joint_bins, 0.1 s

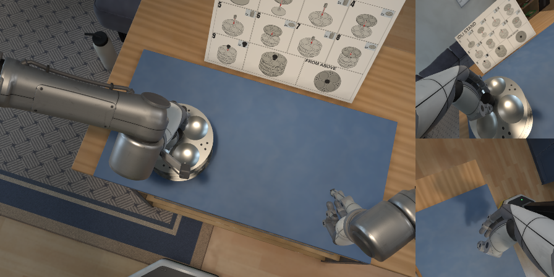R joints 74 84 -80 120 -92 65 22, 520 -279 133, 64 37 -67, -58 -34 -75, 16, tips 16 34 134, 25 67 135, 7 67 135, -11 43 71. L joints 110 54 -106 119 -116 61 -82, 550 104 165, 0 0 -100, -100 2 0, 24, tips 15 -30 134, 26 -71 135, 6 -70 135, -12 -47 60. Torso joints 658. Base. Camera 314 -44 1039, 27 8 -96, 30 -95 0

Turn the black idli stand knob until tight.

128 128 128 128 128 128 128 41 128 128 128 128 128 128 128 128 128 128 128 128 128 128 128 128 128 128 128 58 128 133 129 128 125 129 128 126 129 128 128 128 128 128 128 128
